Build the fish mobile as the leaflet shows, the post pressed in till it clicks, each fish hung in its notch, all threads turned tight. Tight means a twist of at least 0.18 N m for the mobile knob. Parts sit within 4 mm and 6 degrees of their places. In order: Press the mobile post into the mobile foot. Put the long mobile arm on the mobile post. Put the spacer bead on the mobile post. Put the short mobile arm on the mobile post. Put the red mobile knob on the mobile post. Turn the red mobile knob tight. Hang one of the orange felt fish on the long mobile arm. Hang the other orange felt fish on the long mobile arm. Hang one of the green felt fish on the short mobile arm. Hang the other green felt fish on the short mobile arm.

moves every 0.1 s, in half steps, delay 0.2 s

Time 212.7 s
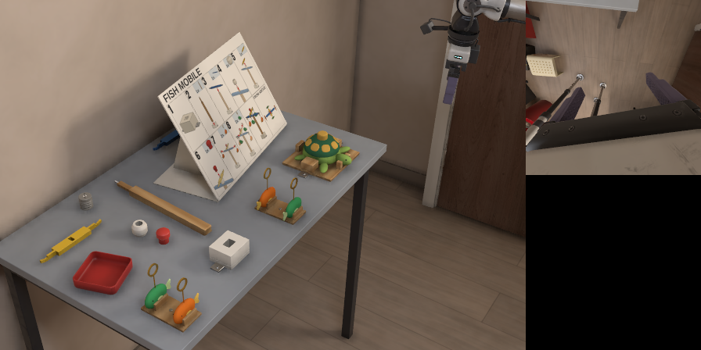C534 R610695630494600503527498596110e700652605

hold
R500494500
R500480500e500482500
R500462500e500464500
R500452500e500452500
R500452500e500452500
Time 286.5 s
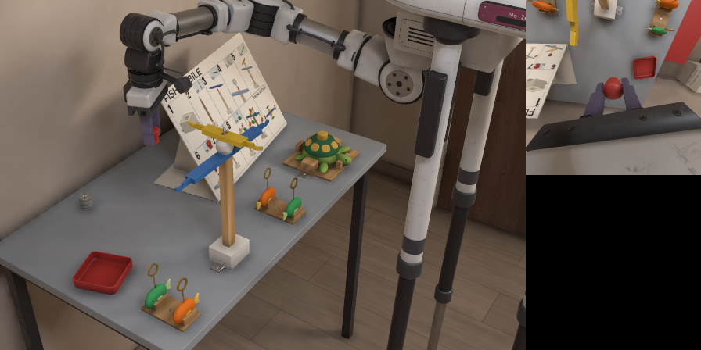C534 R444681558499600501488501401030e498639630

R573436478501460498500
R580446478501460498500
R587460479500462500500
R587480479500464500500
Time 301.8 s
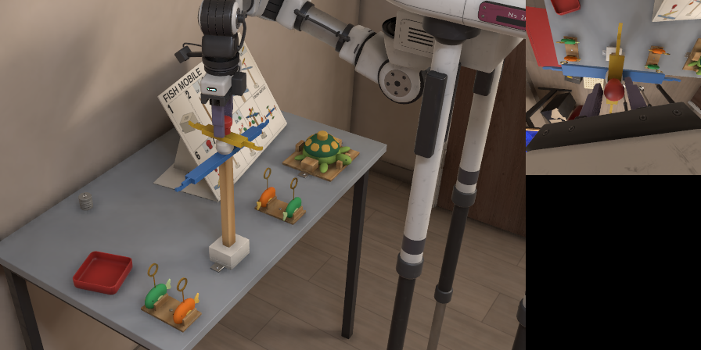C534 R480674549500600500505500600040e502637635

R499498502502380501500e504488500
R500500500502380501500
R500500500502380501500e503492499
R501502498501380498500e498504499
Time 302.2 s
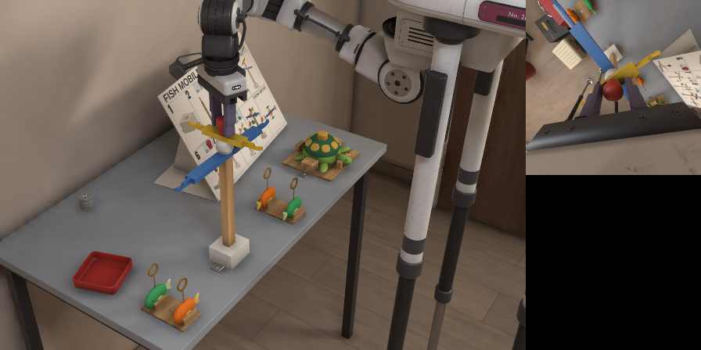C534 R479674549499600501430499571040e502636635

R500500500501380498500e504490500
R500500500501380498500e498504499
R499500502500380500500e504494502
R500500500500380500500e500502500
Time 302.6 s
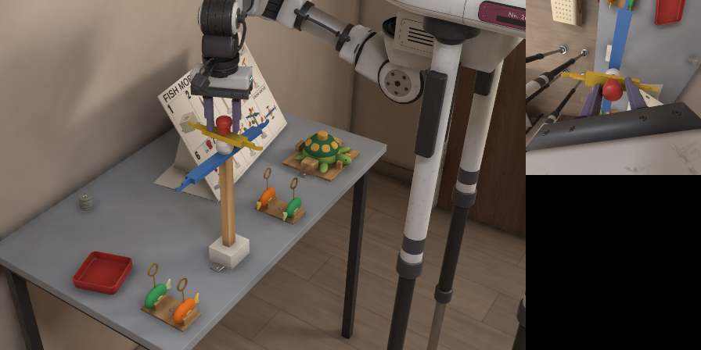C534 R480674549500600501400500496040e502636635

R500500500502380501500e504492502
R501500498500378500500e498502499
R500500500500380500500e498504499
R500500500501380498500e498506499
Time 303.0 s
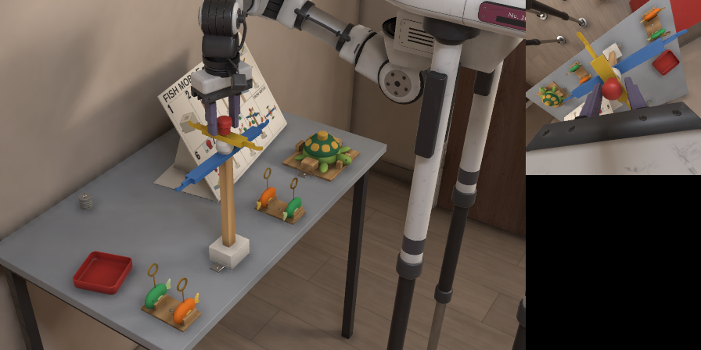C534 R480674549499600501436500423040e502636635

R500500500503380499500e500500500
R500500500502380501500e502496501
R500500500500380500500e502496501
R500500500500380500500e502498501
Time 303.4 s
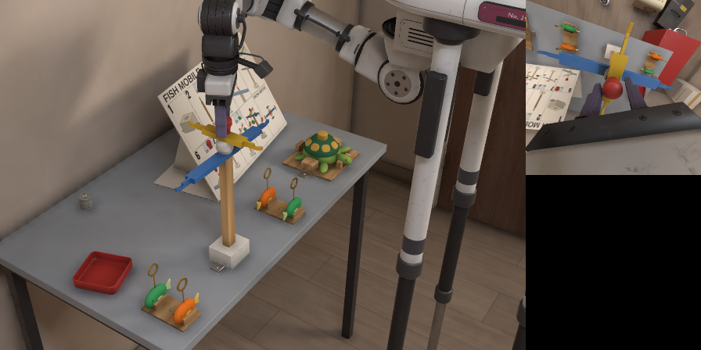C534 R480674549499600501514501401040e502636635

R500500500501380498500
R500500500502380501500
R500500500502404501500
R500500500500448500500
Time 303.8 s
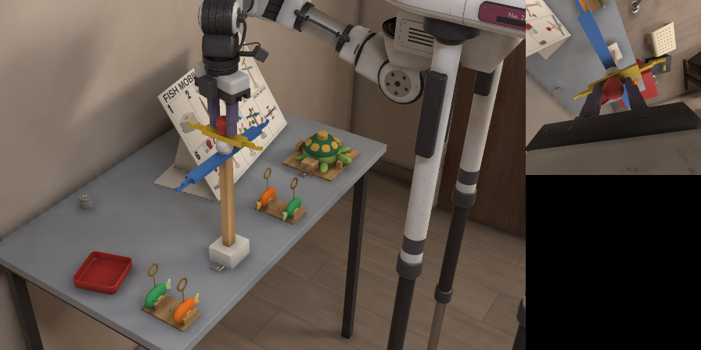C534 R480674549500600500583500444040e501639635

R500500500
hold
R500500500500500500460
hold
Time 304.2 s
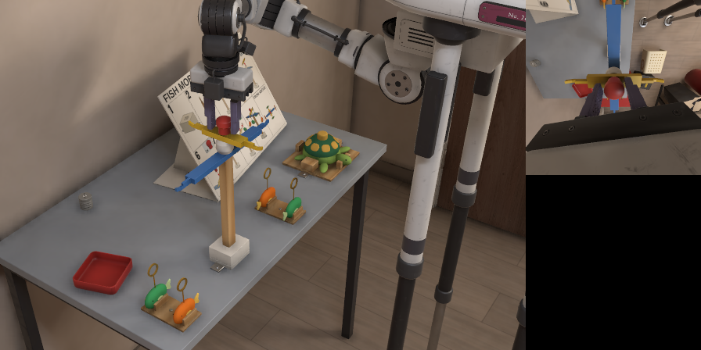C534 R480674549500600500593500464040e500642634

hold
hold
hold
hold
R497500501502526501500
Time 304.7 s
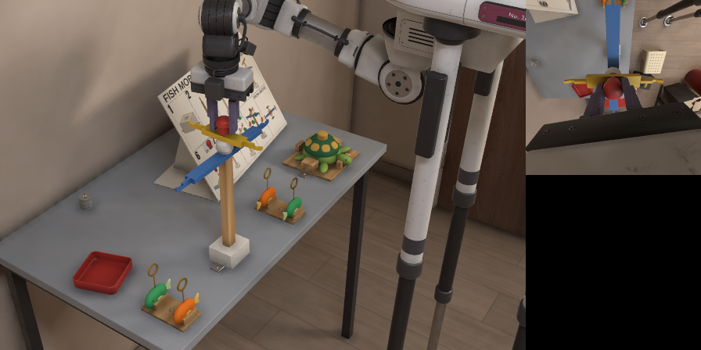C534 R480674549500600500593500464030e500642634

R497500501500570500500
R497500501499606502500e519456508
R497500501499620502500
R497500501499622502500
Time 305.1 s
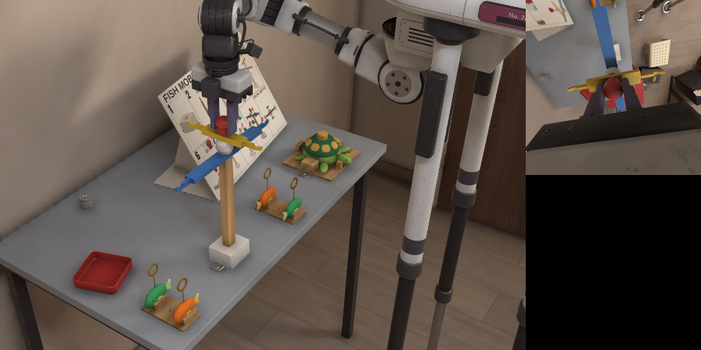C534 R480674549500600500572500431030e501638635

R498500499500622500500
R498500499500622500500e518464501
R498500499499622502500e509482500
R498500499499620502500e503494499
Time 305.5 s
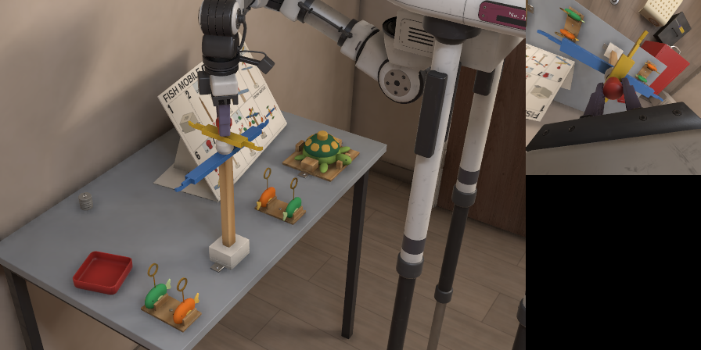C534 R480674549500600501497501400030e505629635

R498500499499620502500e502498501
R498500499497620501500e504496502
R498500499497622501500e502498501
R499500497497622501500e497506501
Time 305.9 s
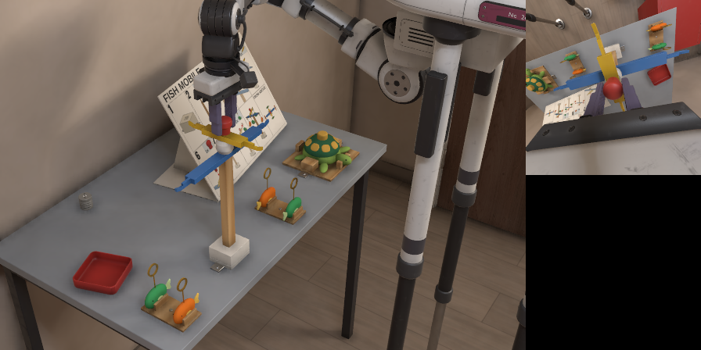C534 R480674550500600501424501435030e506628635

R497500496499620502500e500500500
R496500498499620502500e498502499
R496500498498620504500e502498501
R496500498498622504500e497506501
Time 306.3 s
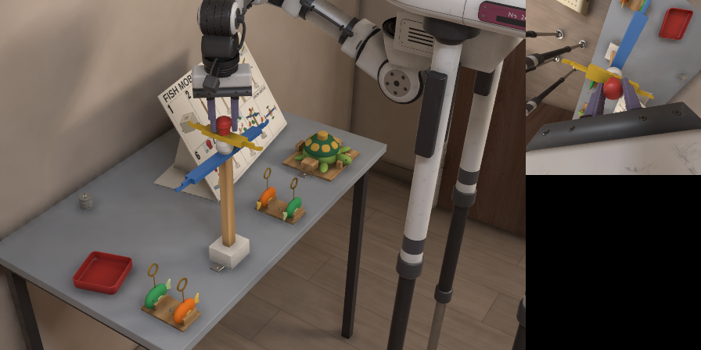C534 R480674550501600501401500513030e506628635

R496500498499622502500e503496499
R495500497501620503500e499498497
R495500497501620503500e503492499
R495500497501620503500e498500499
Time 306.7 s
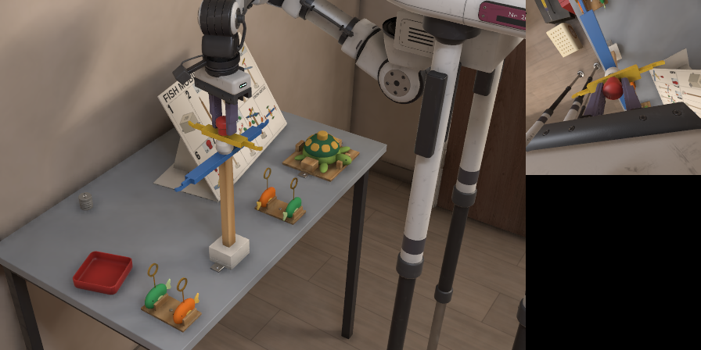C534 R480674549501600501443500582030e506628636

R495500497501622503500e498502499
R494500499499622502500e498504499
R494500499499622502500e502498501
R496498500499620502500e503494499
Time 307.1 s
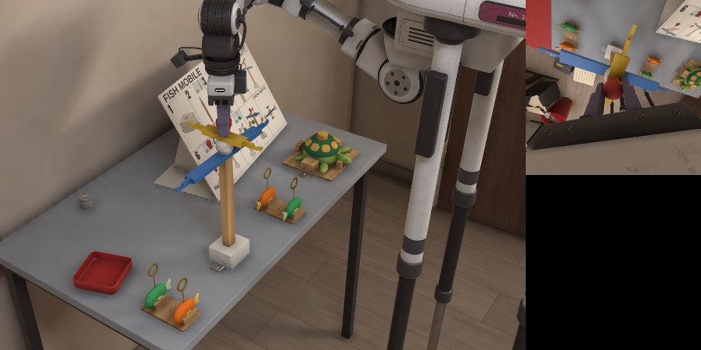C534 R480674549500600500522500597030e506628636

R496498500499620502500e503494499
R496498500499620502500e501496498
R496498500499622502500
R496498500499596502500e514474499
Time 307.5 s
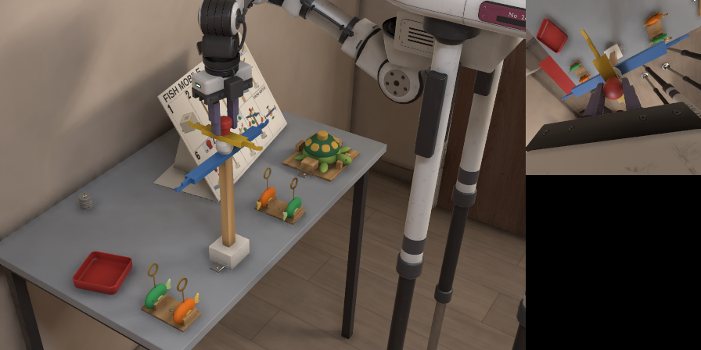C534 R480674549500600500587500549030e506627636

R496498500501552503500
hold
hold
R497498501499500502500
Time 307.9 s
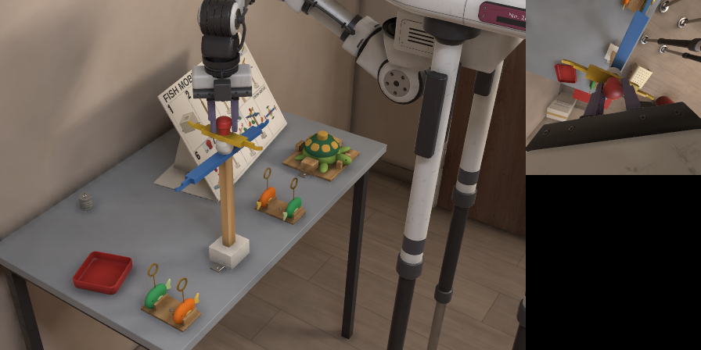C534 R480674549500600501600500507030e508624635

R497498501499500502510
hold
hold
hold
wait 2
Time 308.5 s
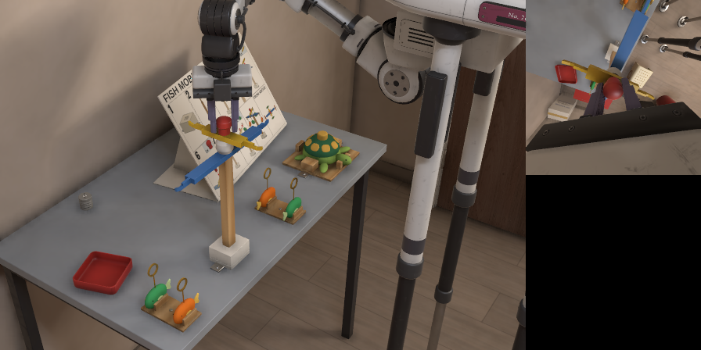C534 R480674549500600500600500507040e508624635

R500500500500492500500
R500500500500454500500
R500500500500410500500
R500502500502386501500e475548500
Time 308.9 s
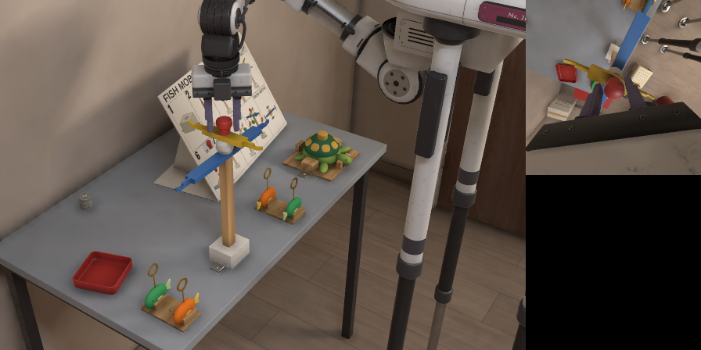C534 R480674549500600500598500518040e508625636

R500500500502380501500
R500500500503380499500
R500500500501380498500
R500500500500380500500e492518498
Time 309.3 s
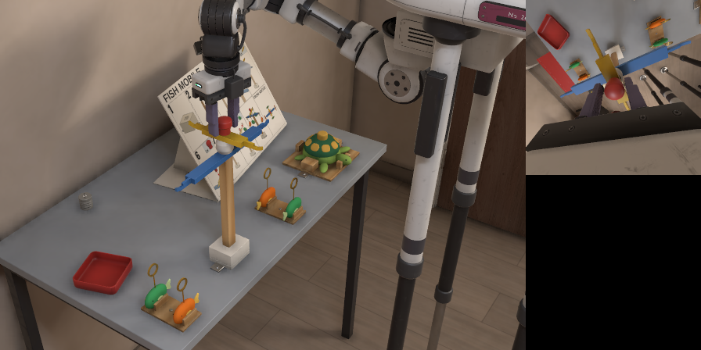C534 R480674549499600500554500584040e503634635

R500500500500380500500e498504499
R500500500502380501500e504488500
R500502500502380501500e500500500
R499500502500380500500e502496501
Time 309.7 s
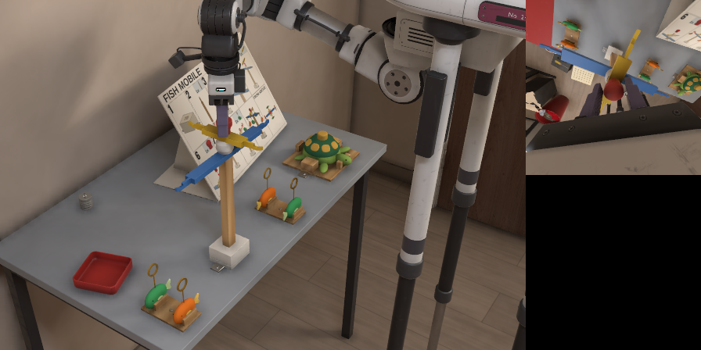C534 R480674549500600501474499597040e502636635

R500500500501380498500e500500500
R500500500501380498500e503492499
R500500500500380500500
R500500500500380500500e501500503
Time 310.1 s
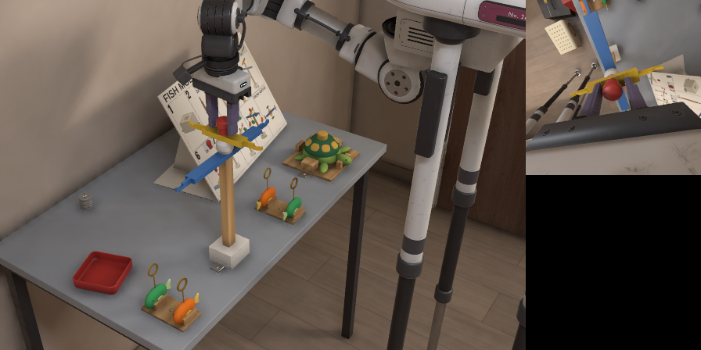C534 R480674549500600501411499546040e502636635

R500500500500378500500
R500500500502380501500e504490500
R500500500500380500500e500500500
R500500500502380501500e504488500
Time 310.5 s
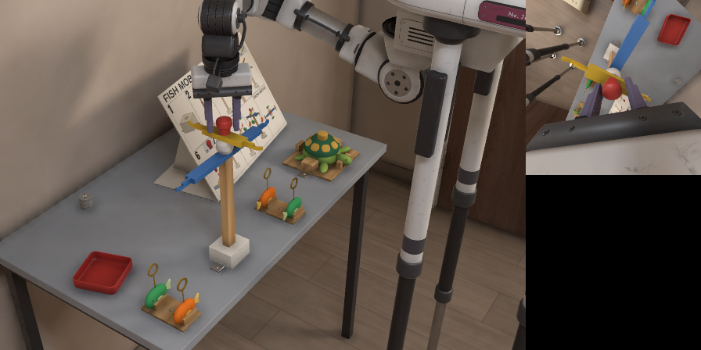C534 R480674549499600500406500465040e502637635

R500500500501380498500e496506498
R500500500503380499500e500500500
R500500500500380500500e498504499
R500500500500380500500e504494502
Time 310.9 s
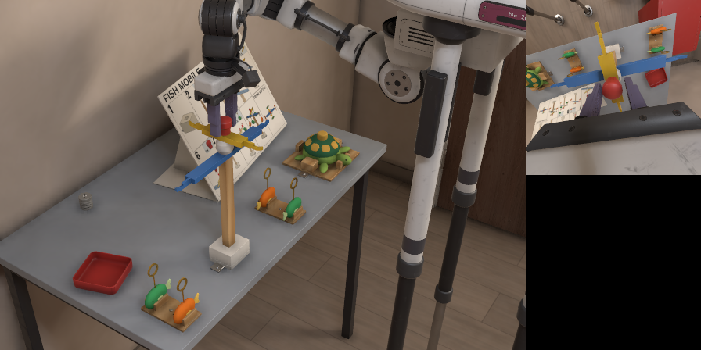C534 R480674549499600501463500407040e502637635

R500500500501380498500e500500500
R500500500503380499500e502496501
R500500500500378500500e500502500
R500500500500380500500
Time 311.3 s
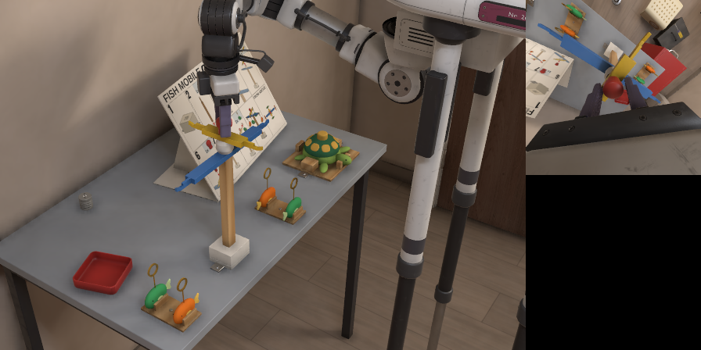C534 R480674549499600500544501410040e502636635

R500500500500388500500
R500500500502426501500
R500500500502468501500
hold
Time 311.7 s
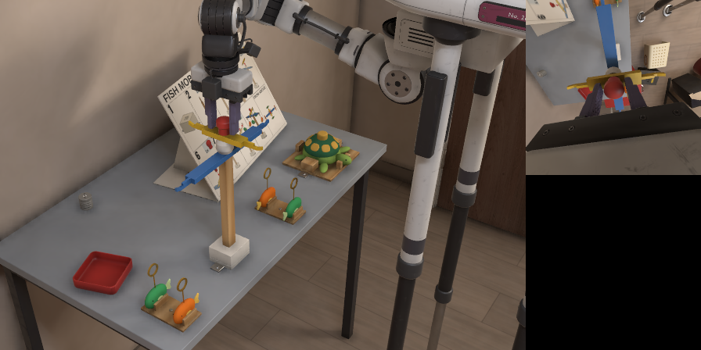C534 R479674549499600500592501462040e500641634

R500500500500500500460
hold
hold
hold
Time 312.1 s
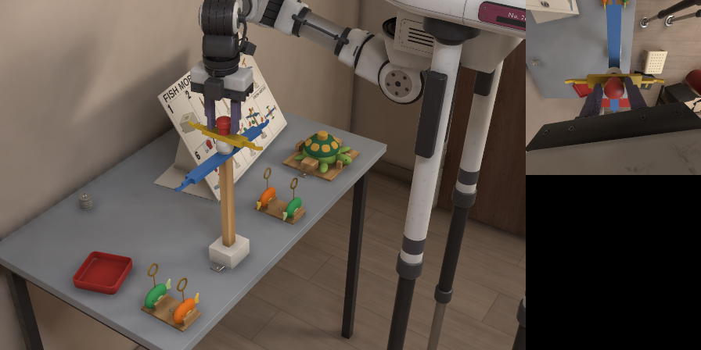C534 R480674549499600500593501464040e500641634

hold
R497500501
R497500501500508500500
R497500501500548500500
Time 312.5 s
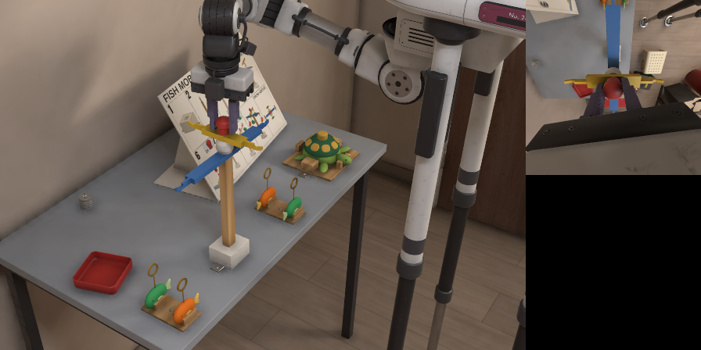C534 R480674549499600500593501464030e500641634

R497500501500590500500
R497500501500616500500
R497500501499622502500
R498500499499622502500e524450506
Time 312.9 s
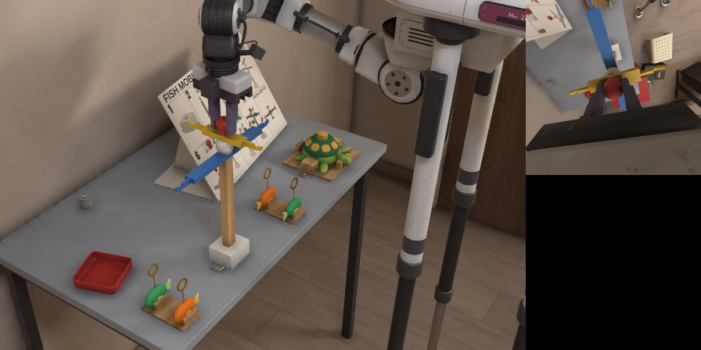C534 R480674549500600501565501424030e502636635

R498500499499622502500
R498500499497622501500e511480501
R498500499497620501500e504494502
R498500499497620501500e499504502
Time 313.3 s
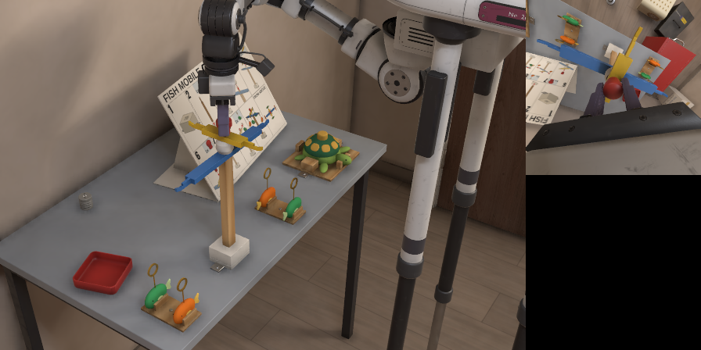C534 R480674549499600501486501401030e506628635

R498500499497620501500e504496502
R498500499499620502500e501502503
R498500499498620504500e499504502
R496500498498620504500e499502502
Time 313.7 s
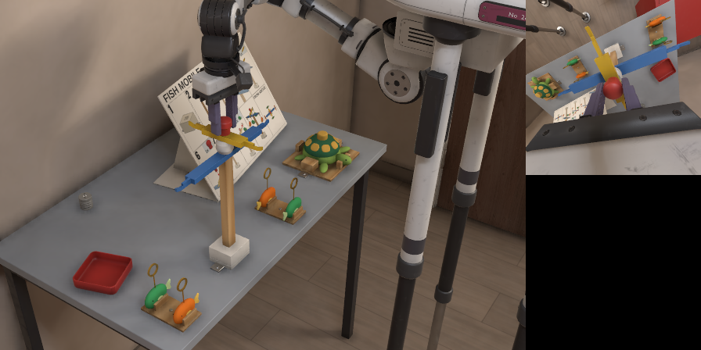C534 R480674550500600501418501443030e506628635

R496500498498622504500e499504502
R496500498498622504500e504496502
R496500498498620504500e502498501
R496500498498620504500e504494500
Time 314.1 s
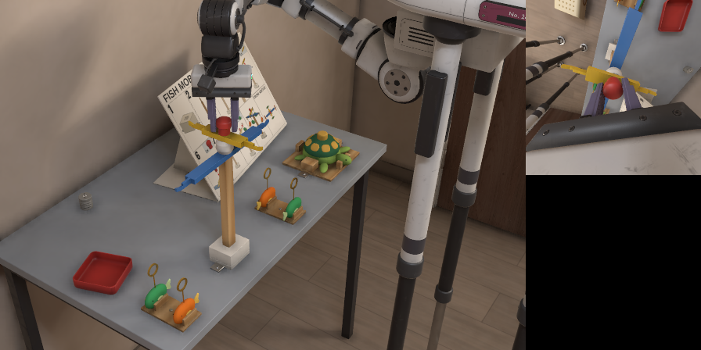C534 R480674550501600501403500523030e506628635

R496500498500620504500e499504502
R496500498501622503500e503494499
R495500497501620503500e498500499
R496500498501620503500e499498497
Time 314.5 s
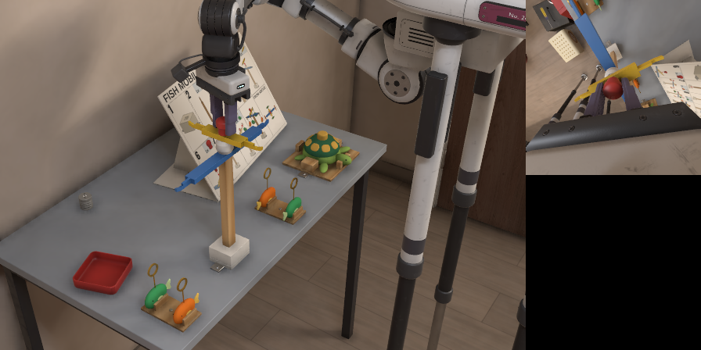C534 R480674549500600500452500588030e506628636

R494498499499620502500e496504498
R496498500499622502500e503494499
R496498500499622502500e501498498
R496498500499620502500e504492497
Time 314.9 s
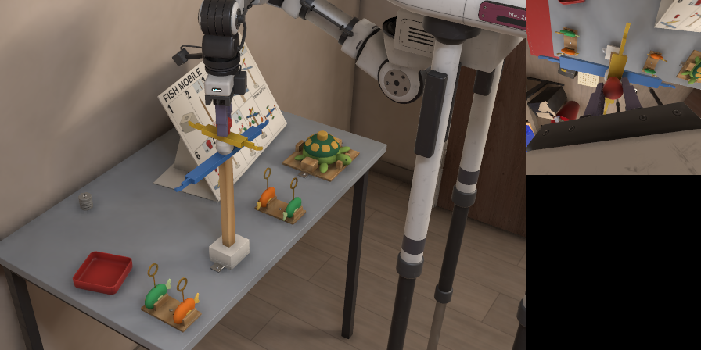C534 R480674549500600500532500595030e506628636

R496498500499620502500e501498498
R496498500499620502500e507484499
R496498500499614502500
R496498500499574502500
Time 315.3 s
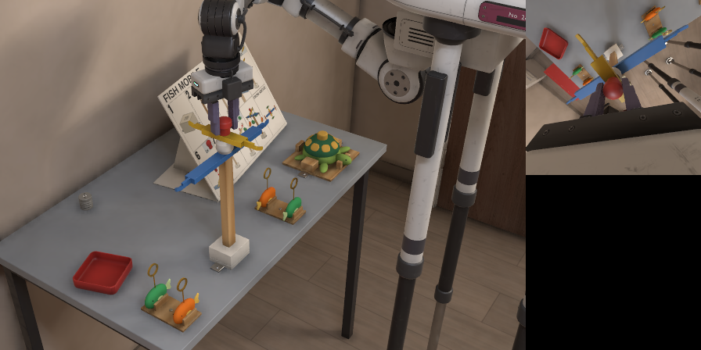C534 R480674549500600500592500540030e506627636

R496498500499532502500
hold
hold
R497498501501500503510
